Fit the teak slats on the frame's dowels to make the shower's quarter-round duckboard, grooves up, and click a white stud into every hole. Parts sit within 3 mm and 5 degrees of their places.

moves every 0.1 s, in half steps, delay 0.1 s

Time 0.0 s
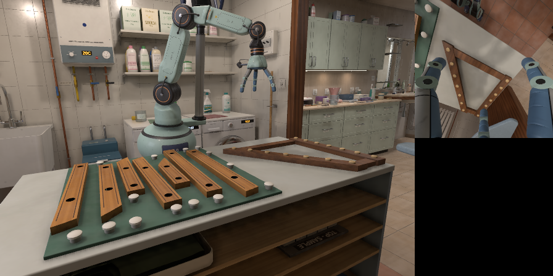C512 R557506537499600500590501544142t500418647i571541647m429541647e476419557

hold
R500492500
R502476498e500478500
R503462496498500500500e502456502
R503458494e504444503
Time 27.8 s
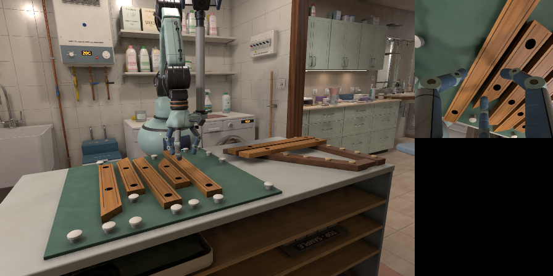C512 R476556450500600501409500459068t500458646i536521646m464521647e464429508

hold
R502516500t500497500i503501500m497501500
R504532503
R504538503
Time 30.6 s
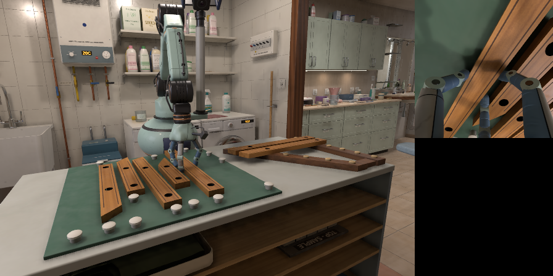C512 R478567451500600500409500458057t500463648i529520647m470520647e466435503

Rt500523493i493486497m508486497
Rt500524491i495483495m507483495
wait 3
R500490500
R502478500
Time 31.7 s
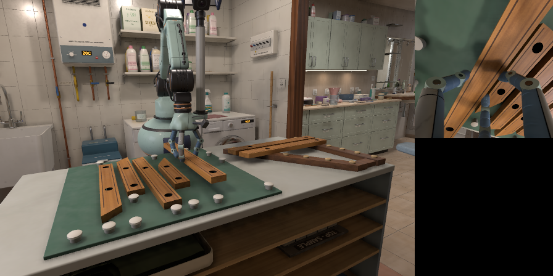C512 R480555454500600500411500454054t500464648i529520647m472520647e466427510

R568482552502466502500
R572494557500464500500
R572498557500464498500
R572500557502462498500
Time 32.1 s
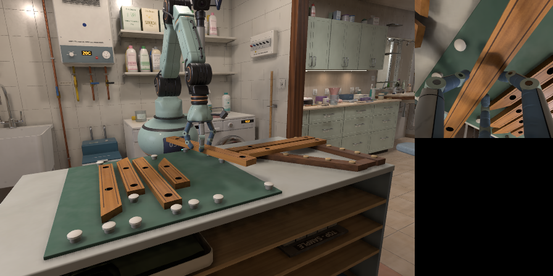C512 R495553465499600499427499432054t500464648i529519647m472520647e473424517

R572500557502462500500
R572500555500464500500
R572500557500464498500
R570498556502464498500
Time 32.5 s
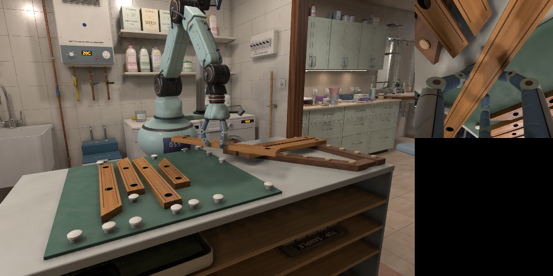C512 R509553476499600499445499416054t500464648i529519647m472520647e478423521

R572498557502464500500
R572500557500464500500
R570500556500464498500
R572498557502462498500
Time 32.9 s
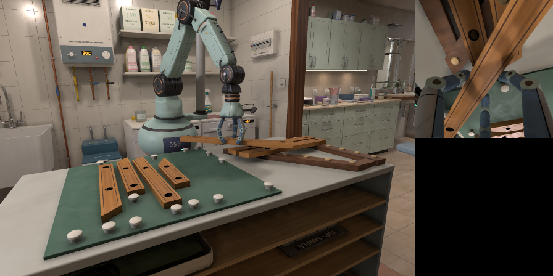C512 R525553488499600499470499404054t500464648i529519647m472520646e485423527

R572498557502462498500
R572500557502464500500
R572500557500464500500
R572500557500464498500
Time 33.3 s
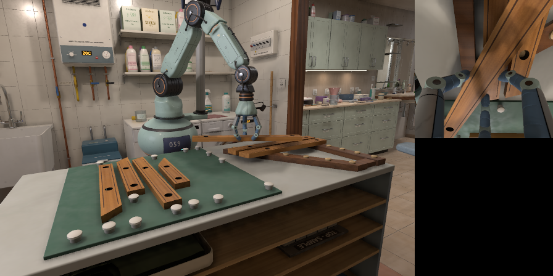C512 R540554501499600500498500400054t500464648i529519647m472520646e493424532

R570498556502464498500
R570500556502464500500
R572506557500462500500
R566512554500466498500
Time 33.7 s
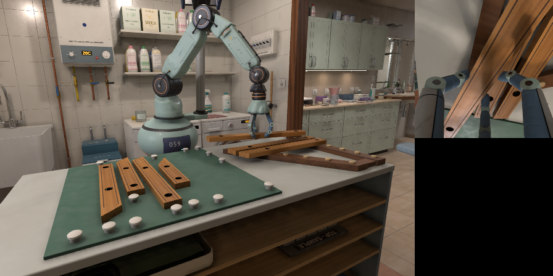C512 R557554514498600499529500404054t500464648i529519647m472520646e503428539

R555514544502472498500
R539512531502480498500
R518508515500490498500
R505502505
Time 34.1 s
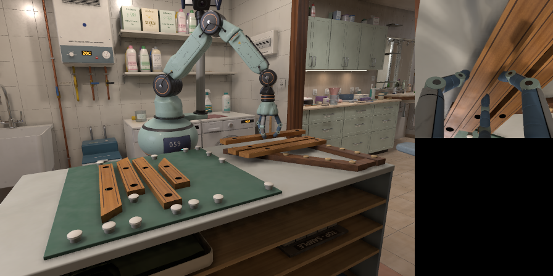C512 R566557521499600500543500410054t500464648i529519647m472520646e509432541

hold
hold
hold
R494510497502500500500
R492522497
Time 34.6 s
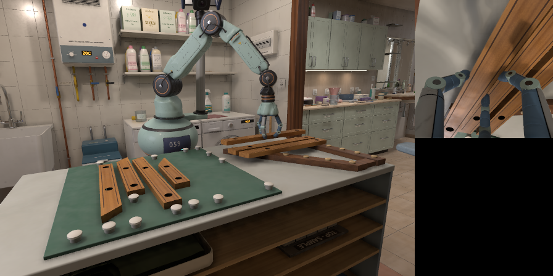C512 R566558521500600500544501410054t500464648i529519647m472520646e509432541

R492524497502502500500
R496518499
R498516500
R500514500
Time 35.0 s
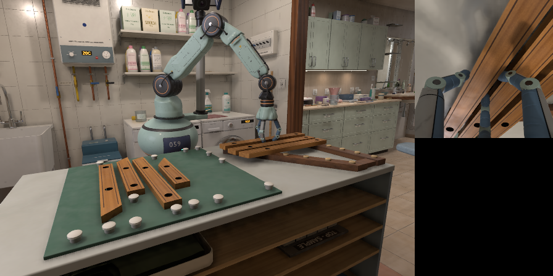C512 R565562521499600501543501410054t500464648i529519647m472520646e511434540

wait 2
R500500500t500505498i501496500m497495500
Rt500507497i502494499m496493500
Rt500510496i502492499m494490500
Rt500514496i502490499m495487500
Rt500518495i502488499m495485499
Rt500521494i502487499m496484498
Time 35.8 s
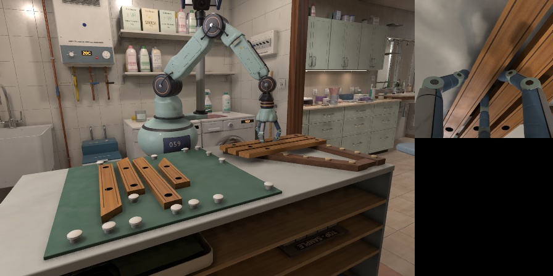C512 R565564521500600501543501410057t500462647i529519647m470520647e512435540

Rt500509499i500496500m501495500
Rt500503500i500498500m500497500
Rt500499500i501501500m499501500
R500502500t500497500i503501500m497501500
Rt500495500i505502500m495502500
Rt500494499i509503499m492502499
Rt500498499i510503499m491502499
Ri509502500m492502499
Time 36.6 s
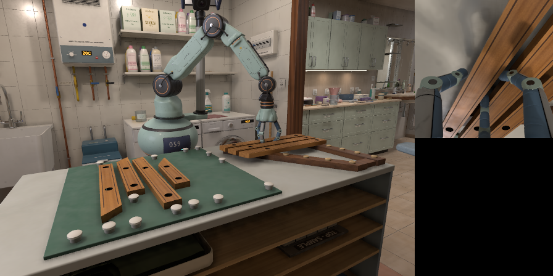C512 R565564521499600501543501410064t500457647i532520647m467521647e512435540

Ri507502500m494501499
Rm495501500
R500496500m497501500
R498478498i503503501
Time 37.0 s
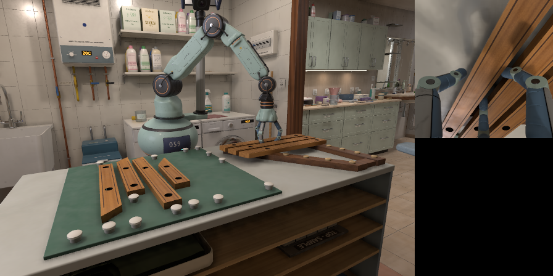C512 R565564521499600501543501410072t500456646i539521646m461522646e512435540

R495456495500502500500i501502501
R471450477500512502500i498500500m502500500
R446458457500524502500i496499500m503499500
R429476441500532502500m504499500
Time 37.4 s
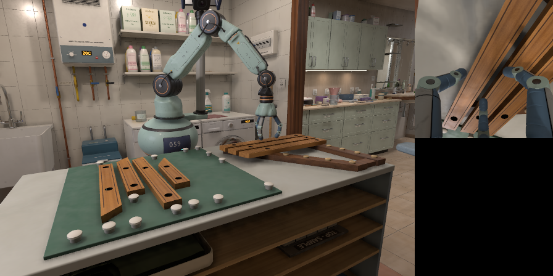C512 R561555518499600501537501407075t500457646i541523647m460522646e504429539

R422492434500536502500i497499500
R416500431497536504500
R418500431497536504500
R418500431497536504500
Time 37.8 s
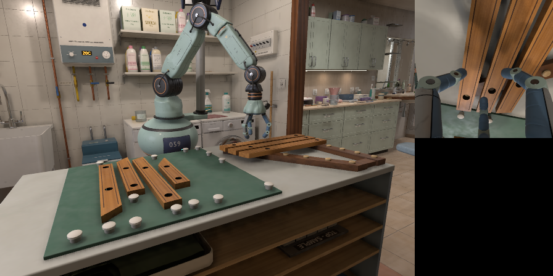C512 R546553505498600501515501401071t500457646i538522647m463522646e497425535

R418498431498536502500
R418498433498536502500
R418500433497536504500
R418500433495536503500
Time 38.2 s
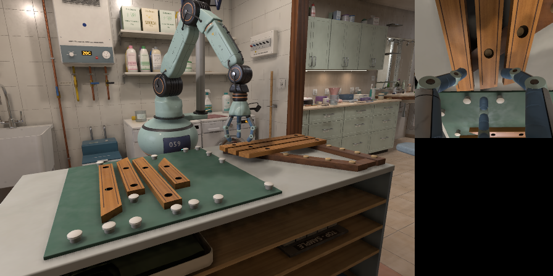C512 R526553489497600500484500401070t500457646i537522646m463522646e486423527

R420500434495536503500
R418500431495538503500
R418500431496536501500
R418498431496536501500
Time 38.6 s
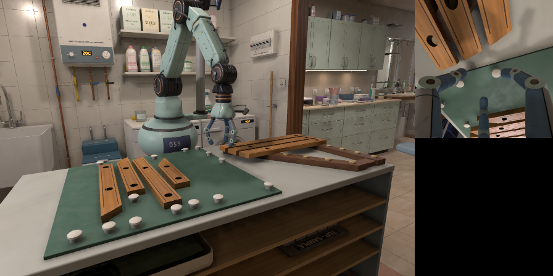C512 R510553476495600499460497408070t500457646i537522646m463522646e480423522

R418498433497536504500
R418500433497536504500
R418500433496536501500
R418500433494536501500
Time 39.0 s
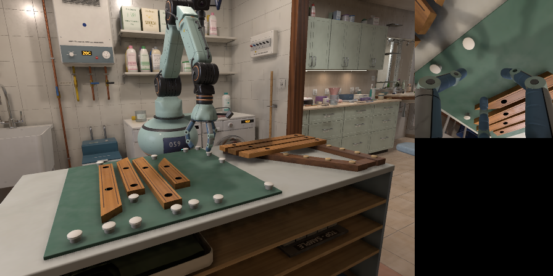C512 R490553459494600499434495425070t500457646i537522646m463522646e470426514

R418500433496536501500
R418506433496536501500
R422512436495534503500
R438516449495528503500
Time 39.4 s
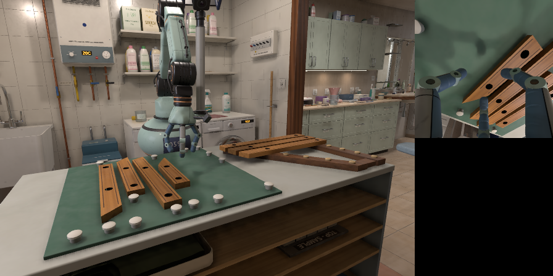C512 R474553447493600498418493443070t500457646i537522646m463522646e464429508

R458514462496520501500
R479508482
hold
R500500500500500500500
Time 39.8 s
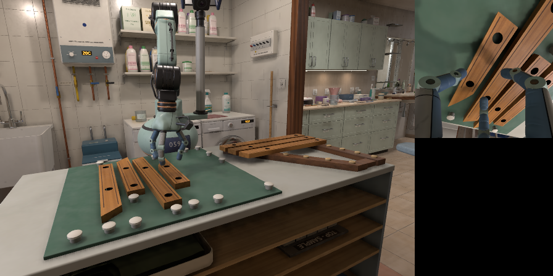C512 R464556438492600497411491456070t500457646i537522646m463522646e460433503

hold
hold
hold
R504516503t500499500i501500500m499501500
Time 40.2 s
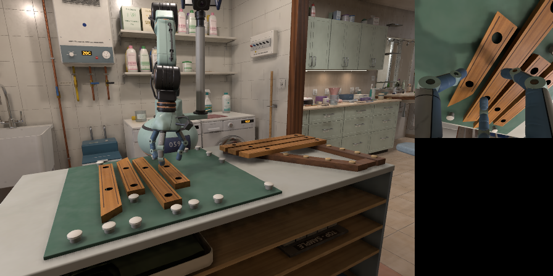C512 R464556438492600497411491456070t500457646i537522646m463522646e460433503

R506534501
R506542501
R504540501
R502534500
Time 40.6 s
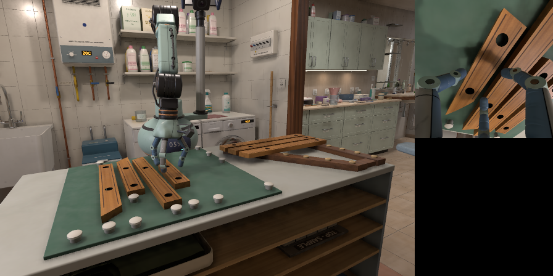C512 R465564438492600497411491456072t500456646i538522646m462522646e461438499

R500526500
hold
R500504500
hold
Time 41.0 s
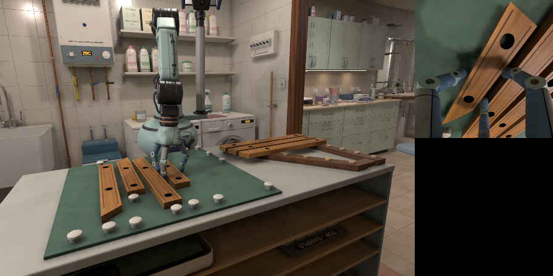C512 R465567438492600497411491456072t500456646i538522646m462522646e462440498

hold
Rt500510500i491495500m509495500
hold
Ri491495500
Rt500509500i490493499m506495500
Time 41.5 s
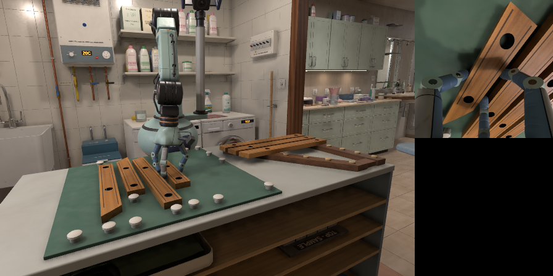C512 R465568438492600497411491456062t500461647i533520647m467520646e462440498

Rt500513499i489491499m507492500
Rt500517498i490489498m509489500
Rt500520496i492487497m509487499
Rt500523494i496485496m508485497
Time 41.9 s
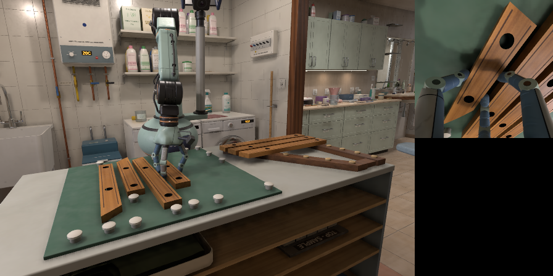C512 R465567438492600497411491456055t500462648i527519648m471519648e462439498

Rt500526491i498484495m507484495
hold
hold
hold
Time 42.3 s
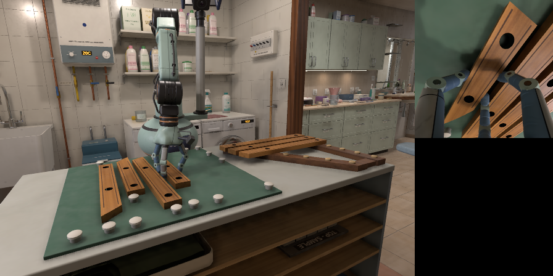C512 R465567439492600497411492456053t500463648i528519647m472519648e462440498

R500492500
R500478500
R502454498
R507436497500498500500
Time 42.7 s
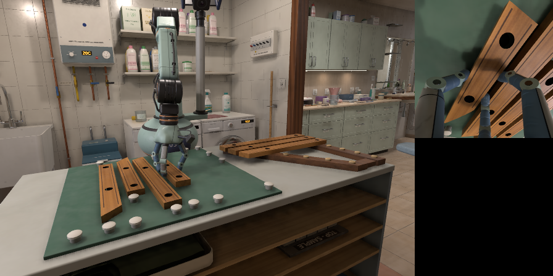C512 R465564438492600497411491456053t500463648i528519646m473519648e461437500

R524438492500486500500
R541450485502474500500
R552474480502468498500
R556492479502464498500
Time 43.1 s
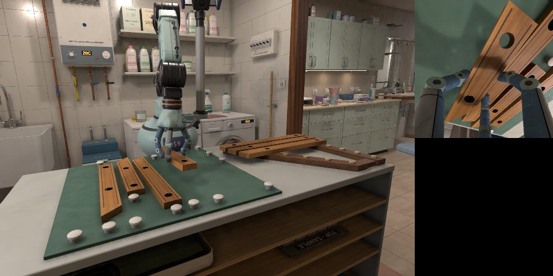C512 R472552436493600496417492445053t500463648i528519646m473519648e464434503

R556500479502464500500
R559500477500464498500
R556500479500464498500
R559498477500462498500
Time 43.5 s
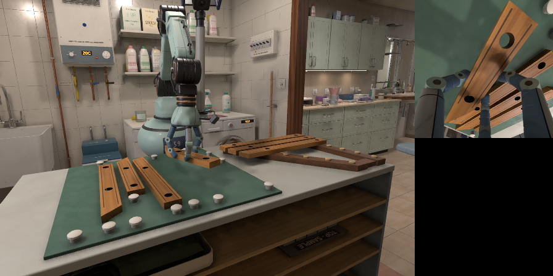C512 R484552431495600496435493424053t500463648i528519646m473519648e469438501

R559500477500462498500
R559500477500464500500
R558500479500464500500
R558500479500464498500
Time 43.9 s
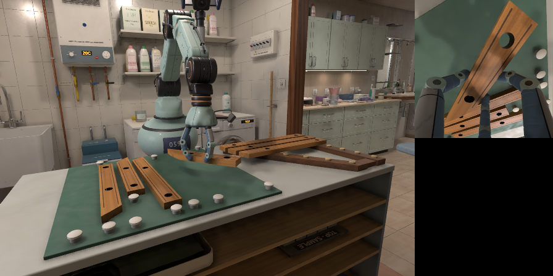C512 R497552426496600495458494409053t500463648i528519646m473519648e475443499

R557500477500464498500
R557500477498464500500
R558498479498462500500
R558498479498464500500
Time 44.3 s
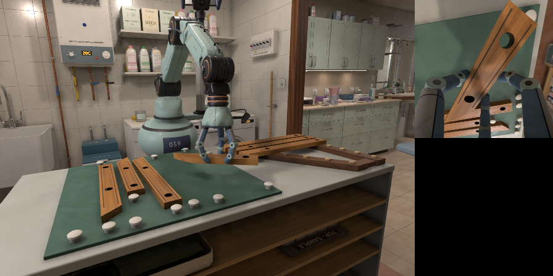C512 R508552422498600494481494402053t500463648i528519646m473519648e479449497

R556500479500464500500
R556500479500464498500
R557500477498464498500
R559502477498464500500
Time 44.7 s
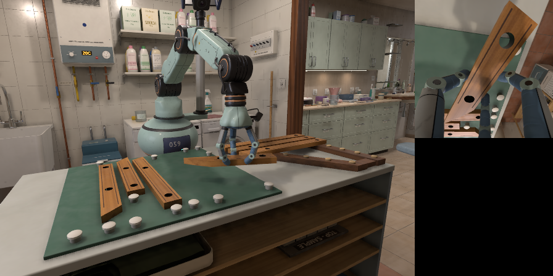C512 R520552417500600494509494401053t500463648i528519646m473519648e485457494

R556508479498464500500
R552514480498466500500
R543516483498472500500
R530514489498480500500
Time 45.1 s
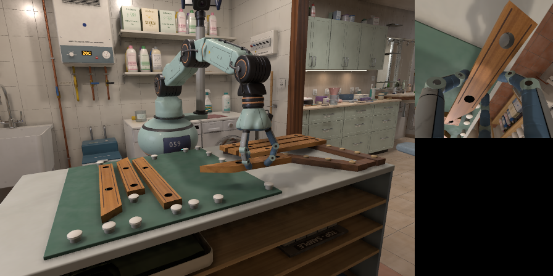C512 R533554413502600493535493407053t500463648i528519646m473519648e491471491

R515508494
hold
hold
hold
